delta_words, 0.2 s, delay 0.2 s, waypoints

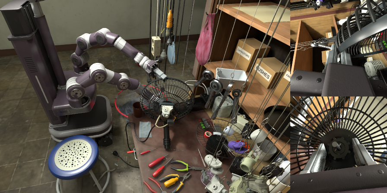R 130 752 822, 38 -44 -81, -71 -71 5, 61. L 111 587 873, 63 15 -76, 15 94 30, 11. Camera 915, 0 64 77, 100 0 0

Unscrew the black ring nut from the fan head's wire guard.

R down 1 tipaway 0 close 31 L right 0 tipaway 1 close 2
